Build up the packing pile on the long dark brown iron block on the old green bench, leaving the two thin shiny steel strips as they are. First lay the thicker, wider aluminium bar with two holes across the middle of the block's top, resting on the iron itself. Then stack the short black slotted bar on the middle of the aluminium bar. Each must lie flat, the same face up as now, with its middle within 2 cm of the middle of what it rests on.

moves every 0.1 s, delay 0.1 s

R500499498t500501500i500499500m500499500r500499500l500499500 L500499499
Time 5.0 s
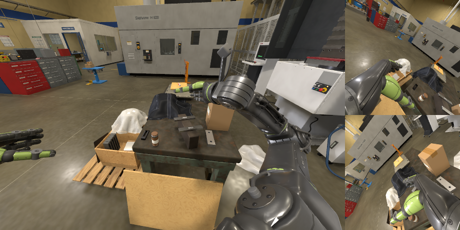C531 R515539364419526553558520579096t515488623i521606624m504606625r487607622l472604602e598568322 L421552304553540575581503441096t515512623i521394624m504394625r487393622l472396602e384589209

R500499499501499498500t500512501i500488501m500488500r500488500l500491505
R500498499503496495500t500511501i500487501l500492504
R500498499505494492500t500510501i500488501m500488500r500489500 L500499498
R501499500507492490500t500506500i500495500m500495500l501496502
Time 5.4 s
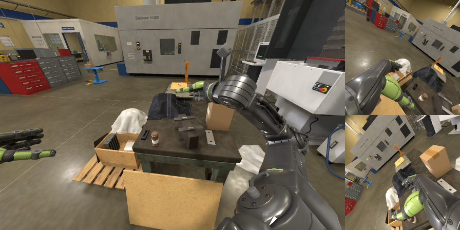C532 R513540363419529551556515581081t515498624i521594625m504596625r487596622l472596607e596570322 L419552304553540575581503441096t515512623i521394624m504394625r487393622l472396602e381589210

R501499500508490489500t500502500i500500499m500500499r500496500l500498501
R502500500508489488500t500512501i500495500m500498500
R503500500509490487500t500503500i500499500m500499500
R503501500509489487500t500512500i500494500m500496500
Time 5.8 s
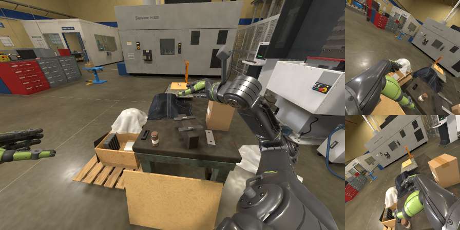C531 R516540364417537542544496590070t515506625i521589625m504592625r488591622l472593608e595579322 L421552303553540575581503441096t515512623i521394624m504394625r487393622l472396602e384589209

R504503501509489487500t500496499i500502500m500499500
R506504501510489487500m500499500
R506505501510489487500
R507506501510489488500
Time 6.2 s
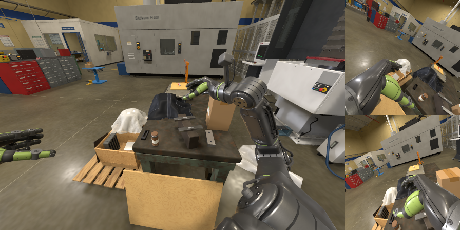C531 R518542365419548534526476594070t515505624i521590625m504590625r488591622l472593608e593588320 L421552303553540575581503441096t515512623i521394624m504394625r487393622l472396602e384589209

R509507501510490488500
R510508502510490488500
R511510502510489487500
R512512502510489487500
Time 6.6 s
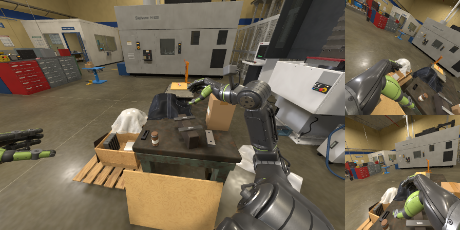C531 R522546366424557529505460591071t515504624i521590625m504590625r488591622l472593608e591596317 L421552303553540575581503441096t515512623i521394624m504394625r487393622l472396602e384589209

R514513502511489488500
R515514503511489488500
R516516503510490488500
R517517503510490488500
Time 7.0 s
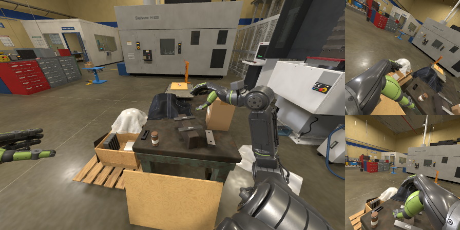C531 R529553368430566527482447583071t515504624i521590625m504590625r488591622l472593608e590602313 L421552303553540575581503441096t515512623i521394624m504394625r487393622l472396602e383589209

R518518503511489488500
R519519503511489488500
R520521504511490487500
R521522504511490487500
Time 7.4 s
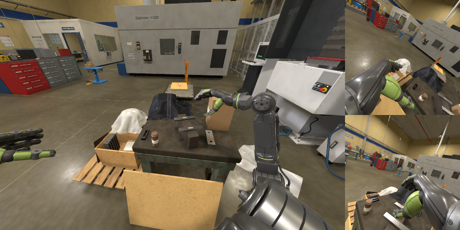C531 R537562369438574527460440569071t515504624i521590625m504590625r488591622l472593608e589607309 L421552303553540575581503441096t515512623i521394624m504394625r487393622l472396602e383589209

R521523504511490488500
R521525504511490488500
R522525505512490488500
R522525505512490488500
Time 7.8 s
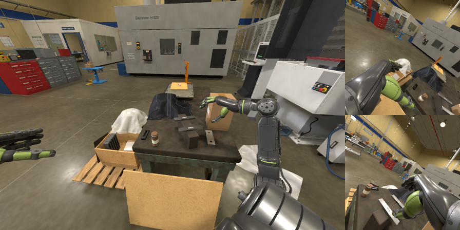C531 R548575372448579532437439549071t515504624i521590625m504590625r488591622l472593608e589611304 L421552303553540575581503441096t515512623i521394624m504394625r487393622l472396602e383589209

R522526506511490487500
R522527506511490487500
R521527506512490487500
R520527506512491488500
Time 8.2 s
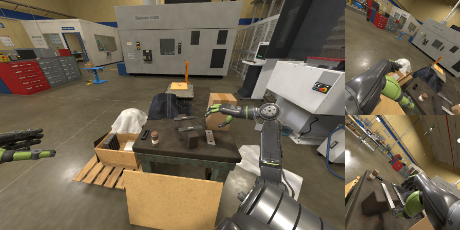C531 R558587376458582539421446528071t515504624i521590625m504590625r488591622l472593608e590612302 L421552303553540575581503441096t515512623i521394624m504394625r487393622l472396602e383589209

R518527506511491488500
R517526507511491487500
R515525507512491487500
R513525508512491487500
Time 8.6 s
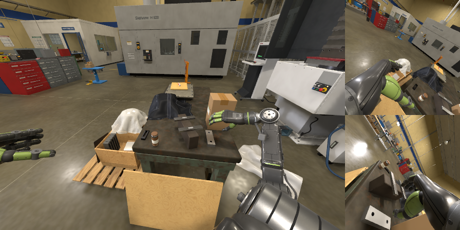C531 R565598379465581547411456510071t515504624i521590625m504590625r488591622l472593608e591612301 L421552303553540575581503441096t515512623i521394624m504394625r487393622l472396602e383589209

R509525508512491487500
R506523509512491487500
R503522509512491488500
R499520510512492488500
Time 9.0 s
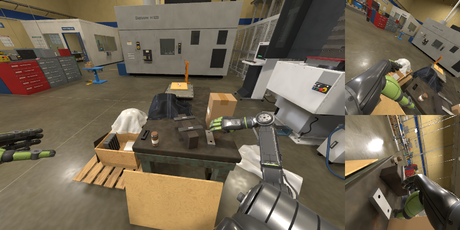C531 R569609383473578557404473491071t515504624i521590625m504590625r488591622l472593608e591612300 L421552303553540575581503441096t515512623i521394624m504394625r487393622l472396602e383589209

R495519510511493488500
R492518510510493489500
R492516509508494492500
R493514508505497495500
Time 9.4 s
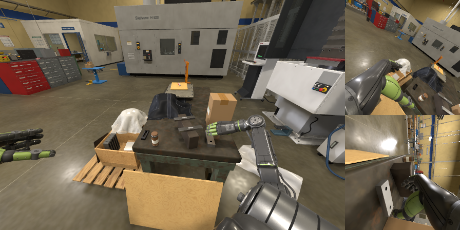C531 R567618389479572566403493476071t515504624i521590625m504590625r488591622l472593608e590613300 L421552303553540575581503441096t515512623i521394624m504394625r487393622l472396602e383589209

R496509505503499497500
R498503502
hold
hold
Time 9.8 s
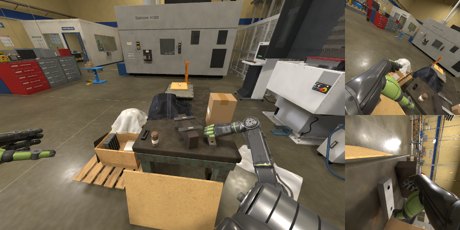C531 R566621390480571568403496475071t515504624i521590625m504590625r488591622l472593608e590614300 L421552303553540575581503441096t515512623i521394624m504394625r487393622l472396602e383589209

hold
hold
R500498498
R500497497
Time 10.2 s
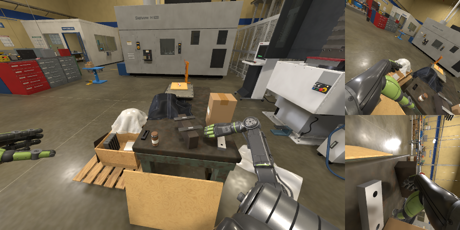C531 R566621390480571568403496475071t515504624i521590625m504590625r488591622l472593608e589614300 L421552303553540575581503441096t515512623i521394624m504394625r487393622l472396602e383589209

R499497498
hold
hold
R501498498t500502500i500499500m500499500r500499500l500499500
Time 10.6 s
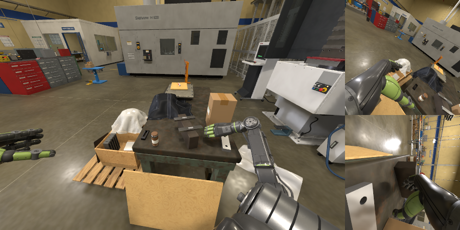C531 R566621390480571568403496475071t515504624i521590625m504590625r488591622l472593608e590614300 L421552303553540575581503441096t515512623i521394624m504394625r487393622l472396602e383589209

R504497496499503500500t500505500r500497500l500498501
R508495494499507500500t500510500i500496500m500498500
R510494493498511500500t500500501i500498500
R511494492497513500500t500497500i500499500
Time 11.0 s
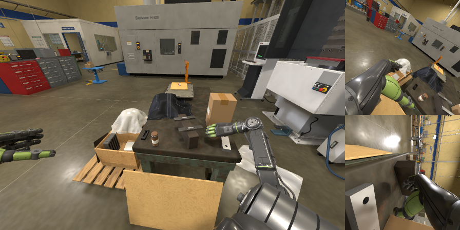C531 R569620389485572568402496482063t515510624i521588625m504589625r488588622l472591609e590614298 L421552303553540575581503441096t515512623i521394624m504394625r487393622l472396602e383589209

R510495492497515500500
R510496493497516500500
R513498492496516500500
R517500490496516500500
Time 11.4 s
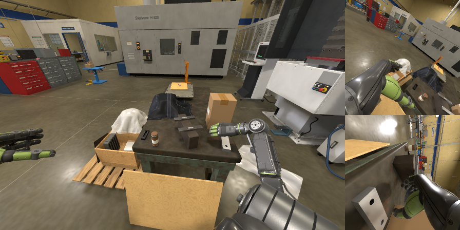C531 R575618385502576565400496508067t515506624i521587625m504588625r488588622l472591609e590617292 L421552303553540575581503441096t515512623i521394624m504394625r487393622l472396602e383589209

R520501489497515500500
R521502489497513500500
R517502491498509500500
R512503494499506500500
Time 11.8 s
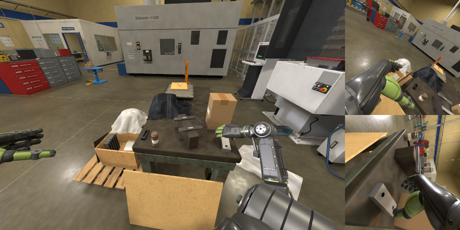C532 R582620381513578561404496526067t515506624i521587625m504588625r488588622l472591609e589619287 L419552304553540575581503441096t515512623i521394624m504394625r487393622l472396602e381589209

R506501497499504500500
hold
hold
hold
hold
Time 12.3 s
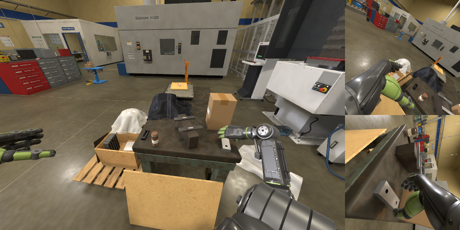C531 R586620381516579559405497530067t515506624i521587625m504588625r488588622l472591609e591620286 L421552303553540575581503441096t515512623i521394624m504394625r487393622l472396602e383589209

hold
R498499499
hold
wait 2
R501508503500498500500
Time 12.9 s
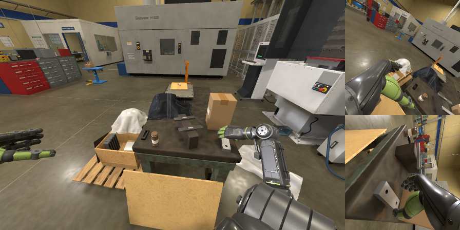C532 R584621380516579559405497530067t515506624i521587625m504588625r488588622l472591609e589620286 L419552304553540575581503441096t515512623i521394624m504394625r487393622l472396602e381589209

R502517508500496500500
R502521509
R501519508t500505500i500496500m500495500r500496500l500495500
R501513506t501513500i500494500m500497500
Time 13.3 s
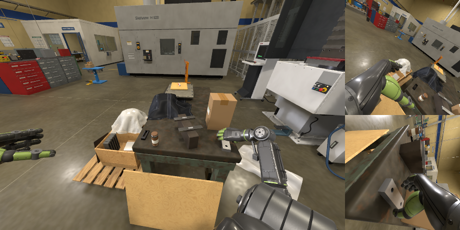C531 R586628384514579560404497527067t515506624i521587625m504588625r488588622l472590609e590620287 L421552304553540575581503441096t515512623i521394624m504394625r487393622l472396602e383589209

R501507503t500505500i500496500m500496500r500496500
R500503501t500511500i500488500m500488500r500488500l500488500
R500502500t499510500i500488500r500488500l500487500
Rt500510500i500488500m500488500r500488500l500488500
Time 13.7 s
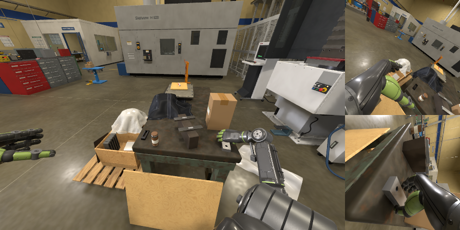C531 R587632386514579560404497527043t515517624i521575626m504576625r488576622l472576609e589620287 L421552303553540575581503441096t515512623i521394624m504394625r487393622l472396602e383589209

R499499499t500504499i500498499m500501499r500497500l500498500
Rt502521495i500490498m500498499
Rt504538487i499481495m500493497r500501500
Rt505542484i499478494m500490497
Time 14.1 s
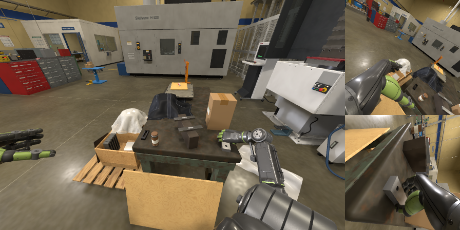C532 R585632385514579560404497527039t515521624i521575626m504576625r488573622l472574609e587621287 L419552304553540575581503441096t515512623i521394624m504394625r487393622l472396602e381589209

Rt505543483i499473492m500486496r500499500
Ri499471491m501484496r500495500l500496500
hold
Rm501486496
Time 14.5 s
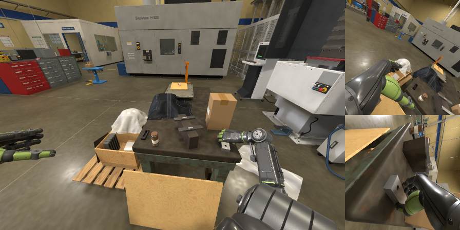C532 R585632385514579560404496527038t515522624i520575626m503574625r488569622l472571609e587621287 L419552304553540575581503441096t515512623i521394624m504394625r487393622l472396602e381589209

hold
hold
R499492499
R499484499
R498472500501501499500
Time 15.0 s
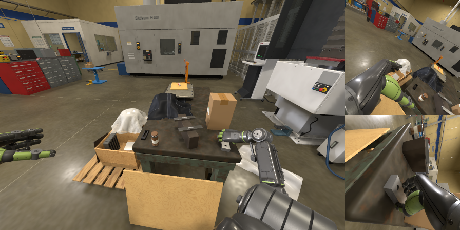C531 R586630385514579560404497527037t516522624i520575626m503574624r488568622l472570609e589620287 L421552304553540575581503441096t515512623i521394624m504394625r487393622l472396602e383589209

R495463500501503499500t503540483m501488497
R488457502500509500500
R480456504500514500500
R474460505501517500500t503539485i500472492
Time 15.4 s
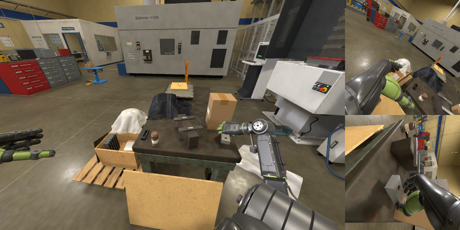C531 R581614385520579558407497536037t516522624i520575626m503574625r488568622l472570609e589616289 L418551302553540575581503441096t515512623i521394624m504394625r487393622l472396602e380587208

R471465505501518501500
R469469506501518501500t502538485e494492523
R468472507500518500500t502537486i499473492m501488497e493488528
R467476508500518500500t502535487
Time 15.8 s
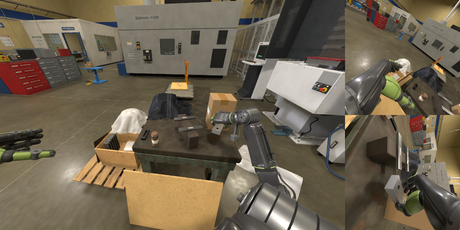C531 R571602389535578552419497559037t515522624i522575626m504574625r488568622l472570609e591613299 L421552303553540575581503441096t515512623i521394624m504394625r487393622l472396602e383589209

R465479508501518501500i498474493m501489497
R464482508501518501500t503534488
R463484509501518501500t503533488i498475493
R462489511500518501500i498475493
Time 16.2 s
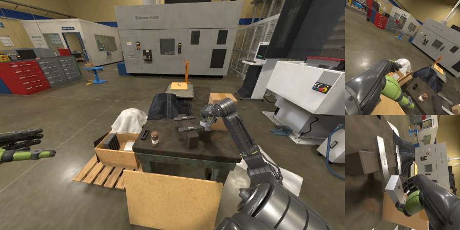C531 R557594393548578540438497579037t514523624i522576626m504574625r488568622l472570609e587605312 L421552303553540575581503441096t515512623i521394624m504394625r487393622l472396602e383589209

R460493512500518501500t503532489e464487535
R458498514501517501500t504533488
R456502515501517500500
R459507514501515500500
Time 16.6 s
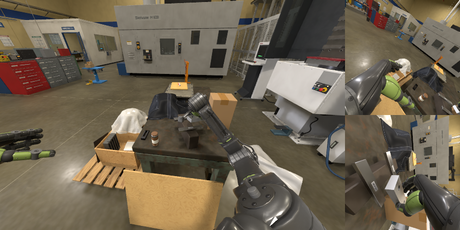C531 R539593398556579526461497592037t515523624i522576626m504574625r488568622l472570609e572599327 L421552302553540575581503442096t515512623i521394624m504394625r487393622l472396602e383588208

R465511511501512500500t503534488i498474493m500488497
R476513507501507500500
R487512503501504500500
R495507500
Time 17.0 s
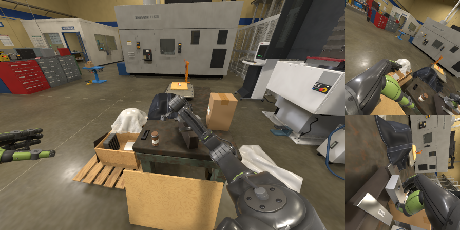C531 R526598403560578517477496597037t515523624i521576626m504574625r488568622l472570609e555599332 L421552302553540575581502442096t515512623i521394624m504394625r487393622l472396602e384588207

hold
hold
hold
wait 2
Rt503533489m501489497
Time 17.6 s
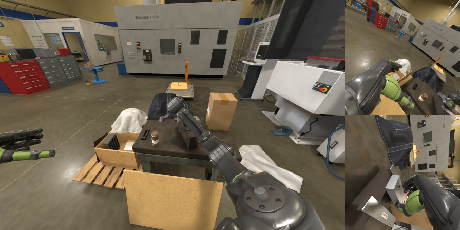C531 R525600403560578517477496597037t515522624i521576626m504574625r488568622l472570609e554600332 L421552302553540575581503442096t515512623i521394624m504394625r487393622l472396602e383588208

R501497498
hold
hold
hold
R498503501503500495500t503532489i499476493m501490497
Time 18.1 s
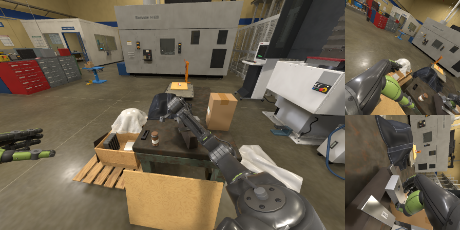C531 R526600403560578517477496597038t515522624i521575626m504574625r488568622l472570609e554600332 L421552302553540575581503442096t515512623i521394624m504394625r487393622l472396602e383588208

R498509503506500491500
R498513501504500493500
R499512500
R500508499t503534488i498475493
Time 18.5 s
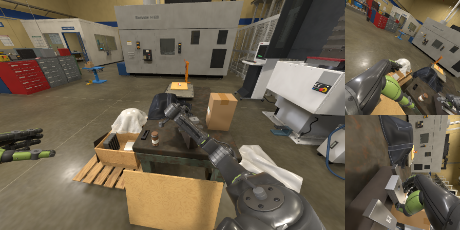C531 R525604404567571521477493597038t515522624i522575626m504574625r488568622l472570609e555601331 L421552302553540575581502442096t515512623i521394624m504394625r487393622l472396602e384588208

R500503498
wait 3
R500499499t502518496i499487498m500495499
Rt501500500i501500500m501500500
R500498499t500498500i500502500m500502500r500502500l500502500
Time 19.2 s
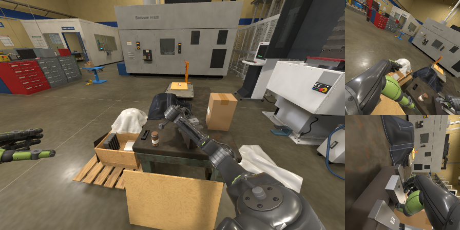C531 R525606404567571521477493597038t515522624i522576626m504574625r488568622l472570609e555602330 L421552302553540575581503442096t515512623i521394624m504394625r487393622l472396602e383588208

Rt500496500i500504500m500505500r500505500l500505500
Rt500491499i499507499m500509500r500512500l500512500
Rt500492500r500511500
Rt500496500i499500499m500502500
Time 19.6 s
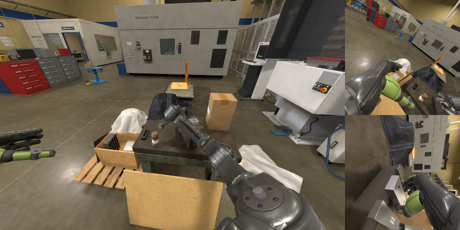C531 R525606404567571521477493597054t515513624i521583625m504582625r488578622l472580609e555602330 L421552302553540575581503442096t515512623i521394624m504394625r487393622l472396602e383588208

Rm500498500
Ri500497500
Rt500501500
R500497498
R497488497
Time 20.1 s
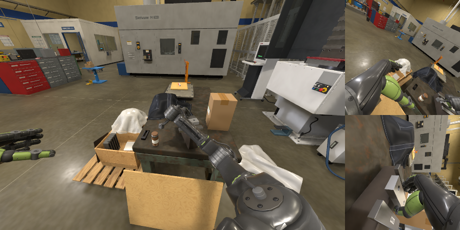C531 R525606404567571521477493597052t515513624i521580625m504580625r488580622l472582609e555602330 L421552302553540575581503442096t515512623i521394624m504394625r487393622l472396602e384588208

R491479496
R479475495499496500500
R468476494498492501500m500501500l500501500
R462484493496488503500
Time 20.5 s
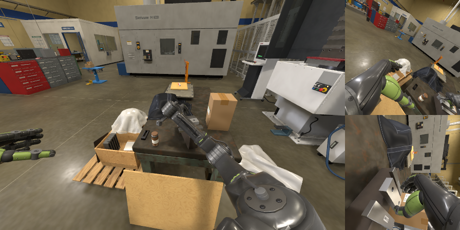C531 R520599403566572522474494596052t515513624i521580625m504580625r488580622l472582609e550600332 L421552302553540575581503442096t515512623i521394624m504394625r487393622l472396602e383588208

R460493494495484504500
R461499495495483504500
R464502496495483504500
R465504497495482504500
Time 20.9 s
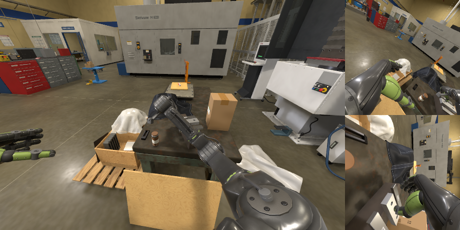C531 R503596401557576530455498589052t515513624i521580625m504581625r488580622l472583609e542598334 L421552302553540575581503442096t515512623i521394624m504394625r487393622l472396602e384588208

R467504497495482504500
R469505497495483504500
R470507497495483504500
R471508497495483504500
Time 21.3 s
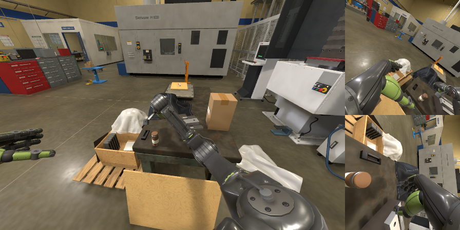C531 R488598400544582537433502574052t515513624i521580625m504581625r488580622l472583609e537598333 L421552302553540575581503442096t515512623i521394624m504394625r487393622l472396602e384588208

R472509498494483504500
R473510499494483505500
R474510499495483505500
R474511499495483505500
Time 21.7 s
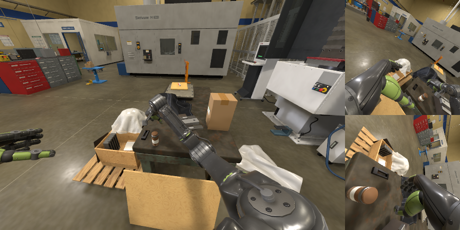C531 R475603400529588539416503555052t515513624i521580625m504581625r488580622l472583609e533598333 L421552302553540575581503442096t515512623i521394624m504394625r487393622l472396602e384588208

R475512499495483505500
R476514499495483505500
R477516500495483505500
R479519502496485504500
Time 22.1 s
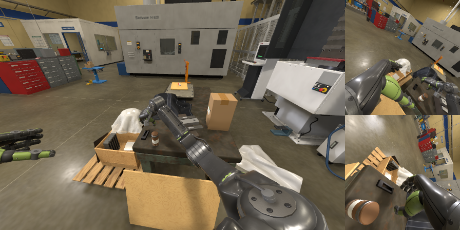C531 R463609400513592537405501532052t515513624i521580625m504581625r488580622l472583609e530598333 L421552302553540575581503442096t515512623i521394624m504394625r487393622l472396602e384588208

R483521503497487504500
R489520503498492503500
R496517503499497502500
R499509501
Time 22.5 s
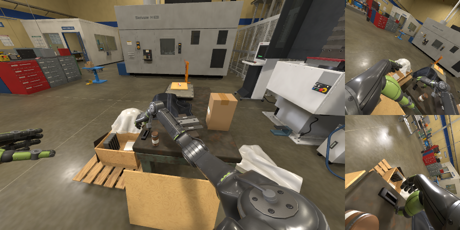C531 R455619401501594533401497513052t515513624i521580625m504581625r488580622l472583609e526597332 L421552302553540575581502442096t515512623i521394624m504394625r487393622l472396602e384588208

hold
R501499499
hold
hold
